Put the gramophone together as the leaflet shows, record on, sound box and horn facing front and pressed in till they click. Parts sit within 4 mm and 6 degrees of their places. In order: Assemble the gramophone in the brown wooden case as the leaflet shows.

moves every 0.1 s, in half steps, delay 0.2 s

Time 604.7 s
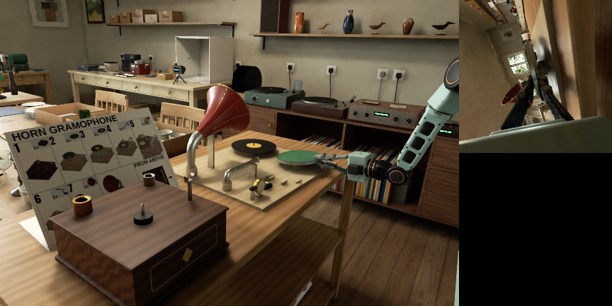C519 R587608541424507565505600495010e657522463

R500468500509500509500
R500482498507500507500
hold
R500498500504500504500
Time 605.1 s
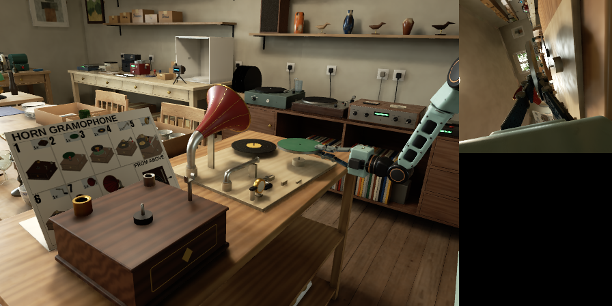C519 R586600540424497565497600501010e658522463

hold
R496494498
R476486479
R452474459504498504500
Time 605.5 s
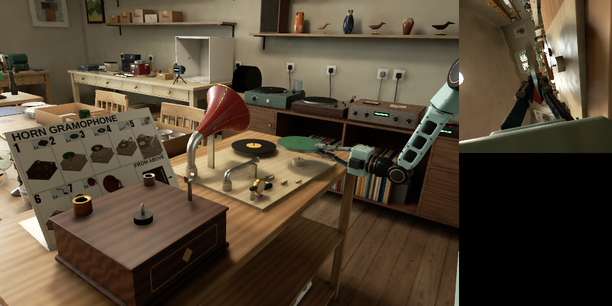C519 R587600540424496565496600502010e658522463

R431464444e477468486
R426460438e470464483
R421458433504496502500e466460480
R419458433504494502500e464466480
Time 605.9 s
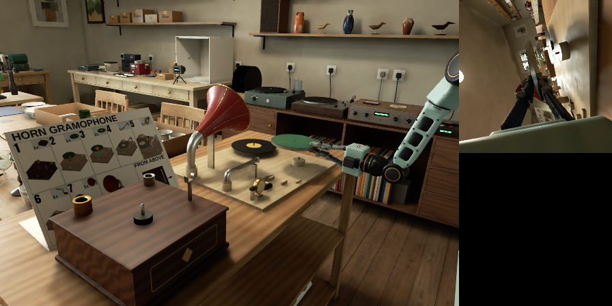C519 R575595531424496565496600502010e652515460

R422460435e464470480
R422458435504496504500e462468478
R423458433504496504500e460470478
R421460433e460472476
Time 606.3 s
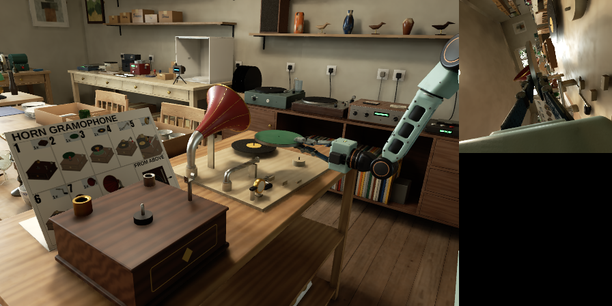C519 R558586516423496564497600502010e643507454

R421460433504496504500e460474476
R423460431e461474474
R425460432504496504500e463476474
R423462430504496502500e463478474
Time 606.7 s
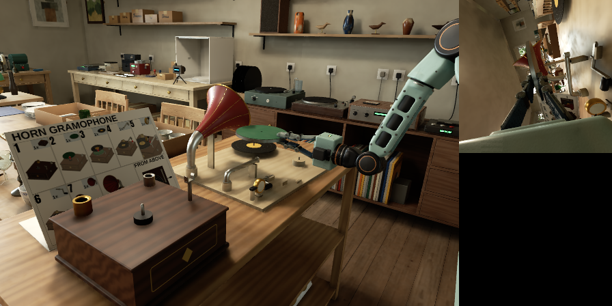C519 R541578501423496563496600502010e633501447

R425464428504496502500e463482474
R427464426504496504500e461484474
R428466422504496504500e460488476
R428468422504496504500e460494478
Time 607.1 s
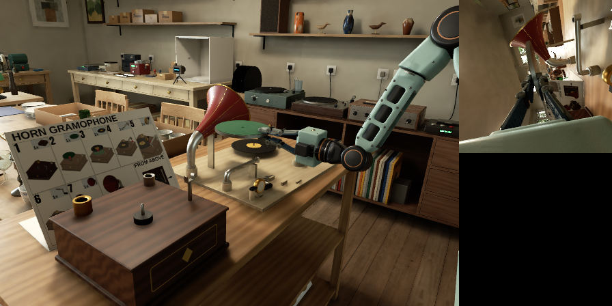C519 R524570485422497562497600502010e623496439

R430472418e458498479
R432476416e458500483
R435480413504496502500e452506483
R439484413e451508485
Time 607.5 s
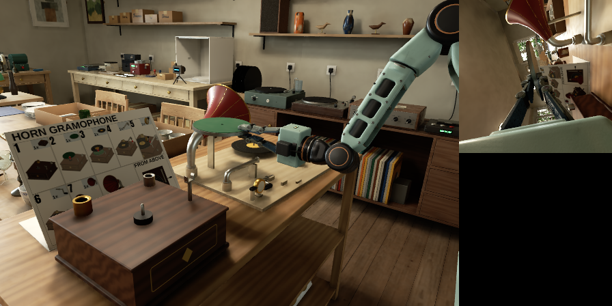C519 R509564467421496561497600502010e614495433

R443490408502496504500e447516488
R446494406502496504500e445520486
R448500402e441524484
R452504400504496502500e436528479
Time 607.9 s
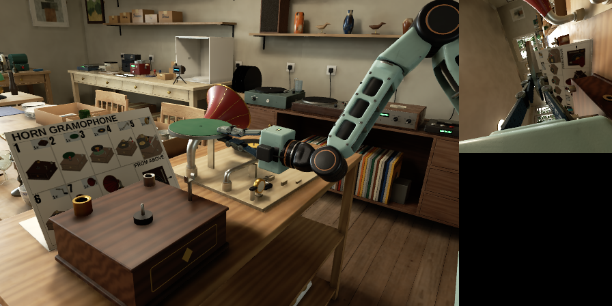C519 R496562447421496561497600502010e602498429

R456508401e436530477
R460512399502496502500e436534473
R463516397e433538467
R465516398502496504500e434540461
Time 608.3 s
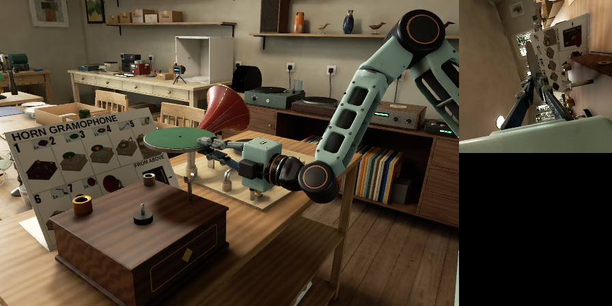C519 R486564425420496560497600502010e588505423

R466518400e438542457
R468522402502496502500e443542454
R471526410e449544454
R478530427502496502500e454544459
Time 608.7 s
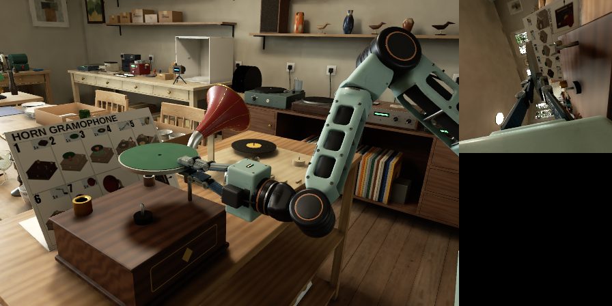C519 R478569403419497559497600502010e574514413

R487540456e465540472
R494544477e472536481
R499536494e481530490
R500524498e488520497
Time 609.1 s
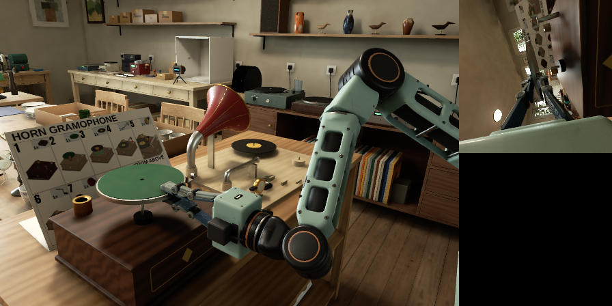C519 R474577389418497558498600502010e566523406

R502510500
hold
hold
hold
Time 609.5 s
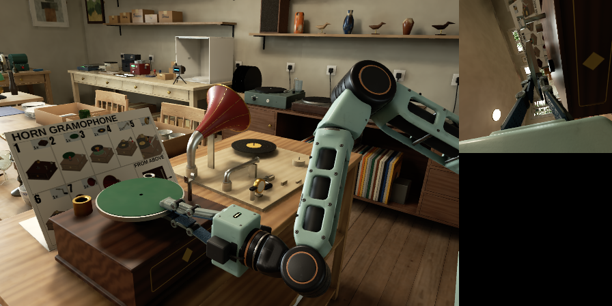C519 R474582389418497557498600502010e564525406

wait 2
R500496502502502504500
hold
R500496500
hold
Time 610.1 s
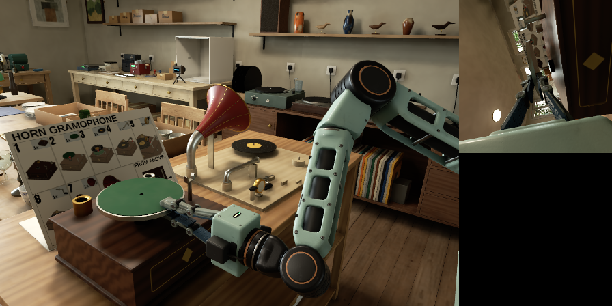C519 R474582389419497558497600501010e564526406

hold
R500506500502500500500
R500516500500500498500
R500520500498500498500
R500518500498500500500
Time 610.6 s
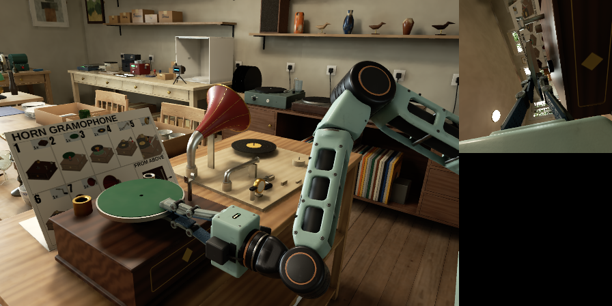C519 R474584389419499558499600501010e564526406

R500516500500500500500
R500514500500500500500
R502508500
hold
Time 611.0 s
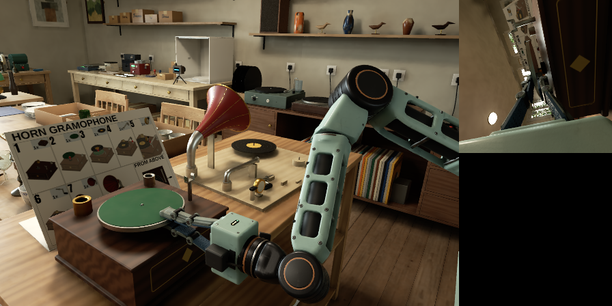C519 R474588389419502558502600499010e563528406

hold
R500496500
R500498500500500500510
R500498500496500496505
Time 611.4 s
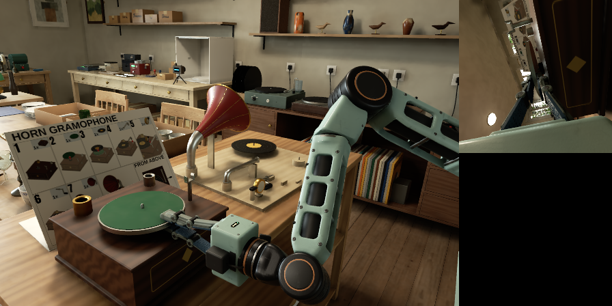C519 R474589389419503558502600498010e563528406

R502496500495500493509e505494511
R504502496491500489500
R509502493488500485509
R515500488488500483500
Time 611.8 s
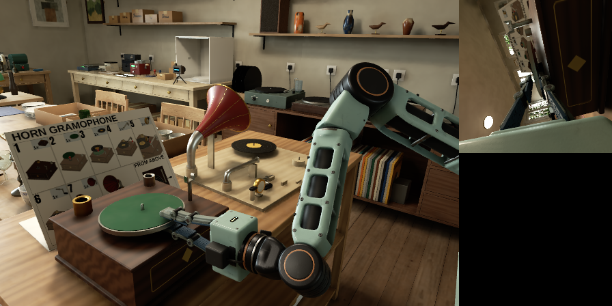C519 R474589389419510558508599493020e565526408

R522498484490500485500
R533490475
R543484476498500498500e512482497
R545478513500502502500e522478518
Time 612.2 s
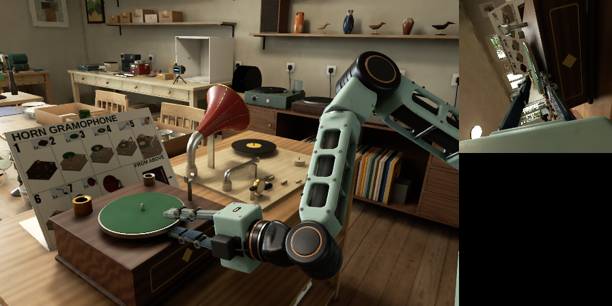C519 R479587385421522557518597486027e568520409

R540478561498506504500e534470540
R529486592497506506500e541472553
R517496604499506506500e540480555
R512502612499506506500e542484557
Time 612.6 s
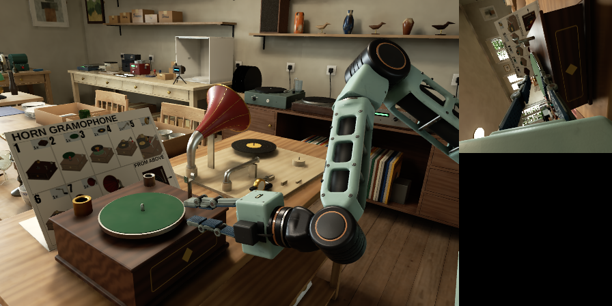C519 R487583395421521558515598485027e575515417

R513500610497506506500e545486553
R514500610497506506500e545488551
R516500612500506504500e547490549
R518500611500506504500e548490543
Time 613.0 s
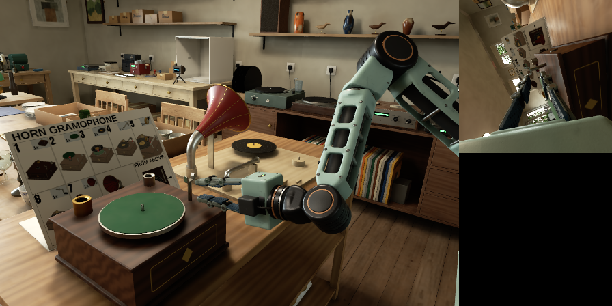C519 R490583420423519561510598483027e585512429

R521500609497506506500e548492541
R523500609497506506500e548494539
R525502609500506504500e546494537
R527502607500506502500e547496533
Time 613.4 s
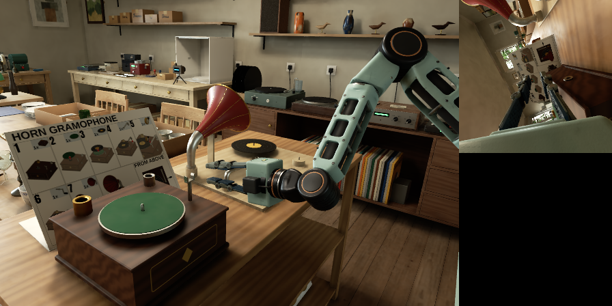C519 R494583444425516564505598481027e596510438

R529502606500506502500e547496531
R533502604500504504500e547498529
R535502602500504504500e547500527
R541504603500506502500e548502525
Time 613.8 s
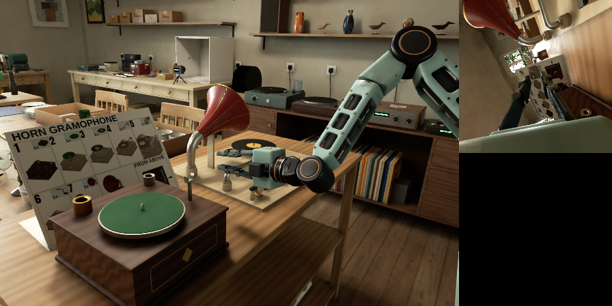C519 R500584468427515567502598481027e606509445

R544504601500506500500e546502523
R548504602500506500500e546502523
R550506598500508498505e544502521
R554510594500508498500e542504519
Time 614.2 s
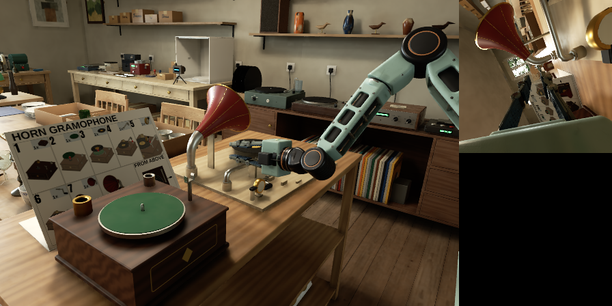C519 R509585491430514570500598481027e617509451

R559510593500508498509e543504515
R563512593498508496500e543502513
R565512589499508494500e539502512
R569516588499510492500e535502510
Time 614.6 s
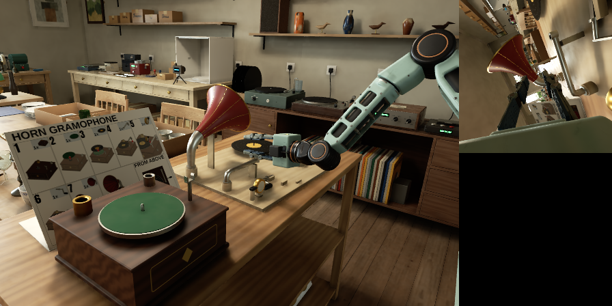C519 R522587512435516574501598481038e626510454

R570520584499512492500e529504507
R572522582497514490500e523504507
R570524580495516487500e518502504
R568530580495518487500e507508507
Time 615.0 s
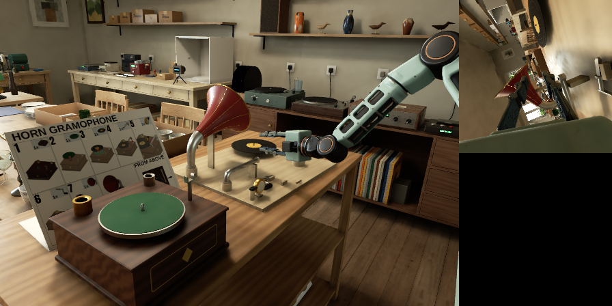C519 R537591531443521579506598479038e633511457

R558538577495518487500e497516512
R532544574495512489500e488530523
R507548567497508494500e481546530
R490546555
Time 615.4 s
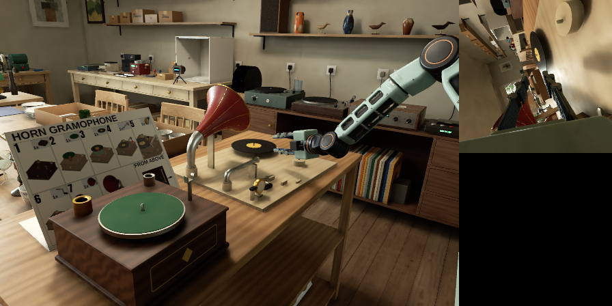C519 R549599549454528584512596475038e633515460

R484538541500502498500
R485526527
R488520517
R493510509
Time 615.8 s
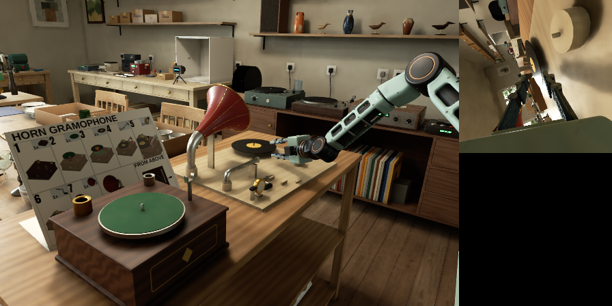C519 R546608559457529585513596474038e629524465

hold
hold
hold
R492506519
R484510537
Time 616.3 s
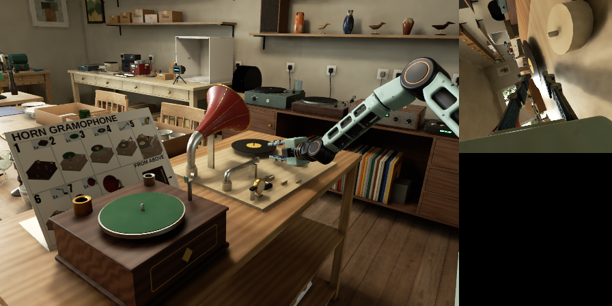C519 R545609560457529585513596474038e628526466

R480514540498498502500
R480508536e493532513
R485506531e491526509
R487502525e489518505
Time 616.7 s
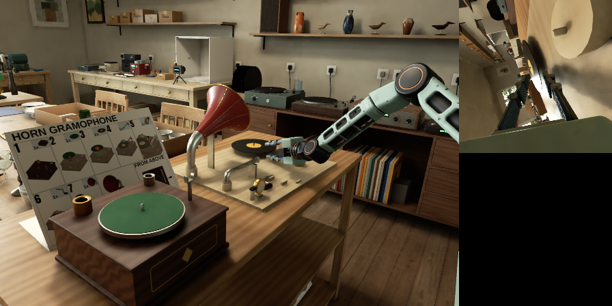C519 R542611567456529585513596473038e625532468

R490500521e489516505
R492500517500500500493e491514505
R495498510504500500500e498510504
R498494502508500503478e504510504
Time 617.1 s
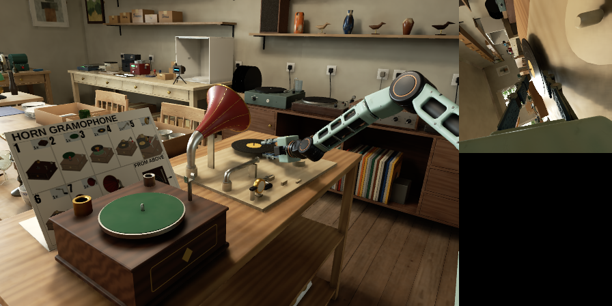C519 R539612573456530585513596473038e623536469

R500492500510500505500e507514507
R500492500512500505500
R500494500
R500498500502500502500
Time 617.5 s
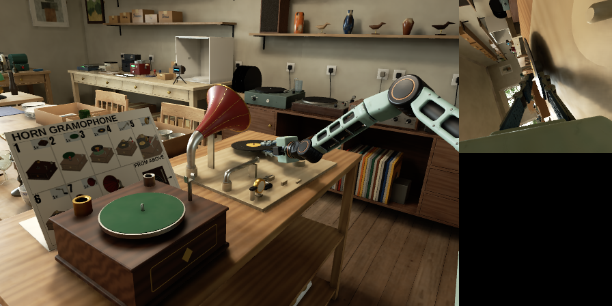C519 R539610573455524586510597479014e624539470

hold
R500500500500500500486
hold
hold
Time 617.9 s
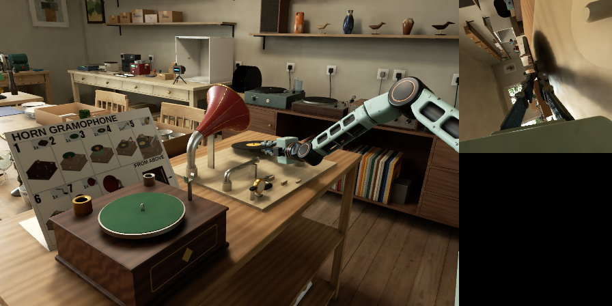C519 R539610573455521587509598481014e624539471

hold
hold
hold
R500498500502500500500
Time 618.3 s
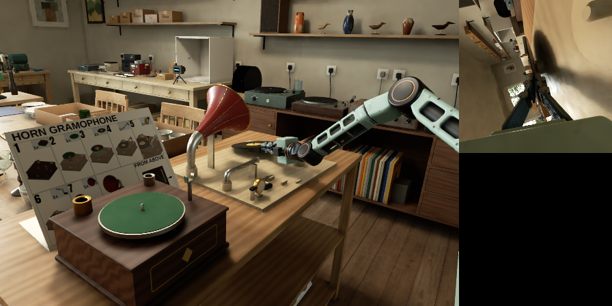C519 R539610573455521587509598481002e624539471

R500486500508500505500
R500472500513500507500
R500462500517500508500
R500458500519500510500
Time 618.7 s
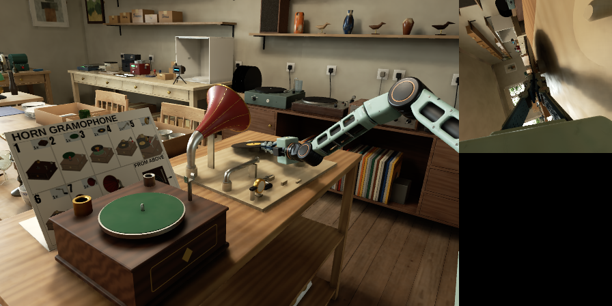C519 R539608573455517588507598484002e625539471

R500462500519500510500
R500470500515500508500e505514507
R500478500512500505500
R502484500508500505500
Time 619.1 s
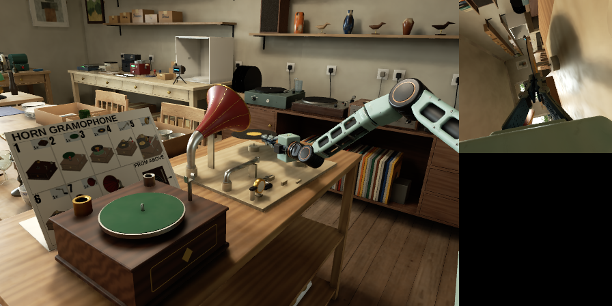C519 R539600573454503589501600497002e626541472

R500492500506500503500
hold
hold
hold
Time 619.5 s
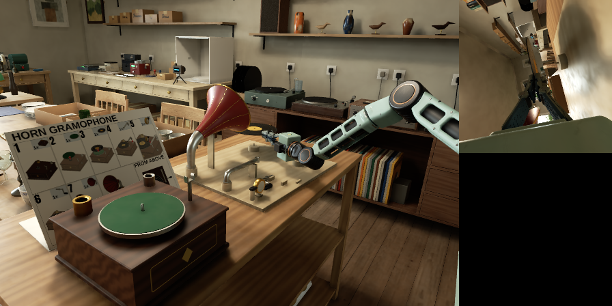C519 R539597573454497589498600502002e626542472

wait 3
R500500500
hold
hold
R501500468498496498500
R505500434494490495500
R507496410493488493500e532438481
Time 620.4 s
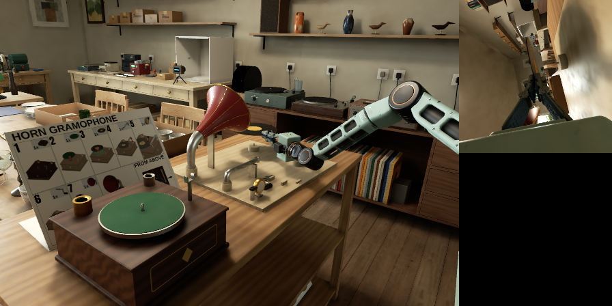C519 R539598571453499588499600501002e627540471

R505496398491486491500e533436477
R499494391493486491500e525436472
R497492391493486491500e517438470
R493490391493486491500e512440465
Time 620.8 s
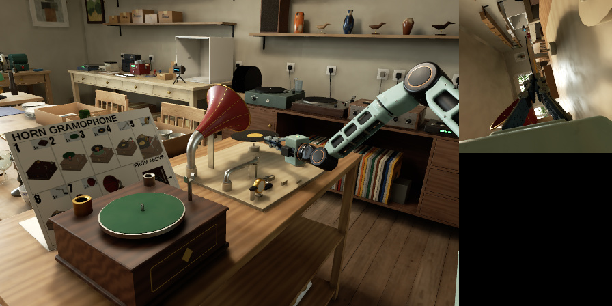C519 R540597549445507583506600495002e633526466

R487486392495486493500e504444464
R479482391497488494500e496446461
R475476393499490494500e488448461
R469472398499490494500e482452458
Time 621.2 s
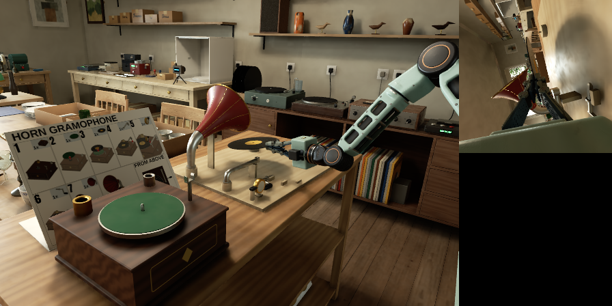C519 R538594525437515577513599491002e634513458

R464472400499492494500e478456457
R460470399501492494500e475460455
R456468401502492496500e473462455
R454466403500492498500e471466455
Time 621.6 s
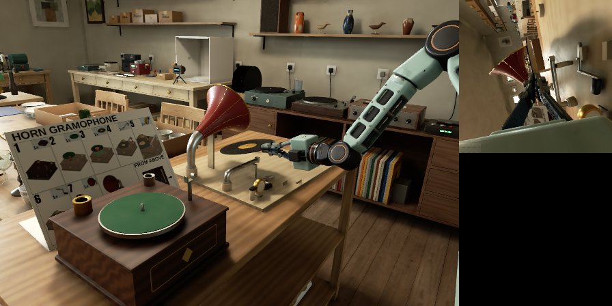C519 R531588502434519572518598491002e629503448

R454466405500494498500e471468455
R452466406502494498500e469472454
R449468410504494498500e468478456
R449468408502494498500e468482458
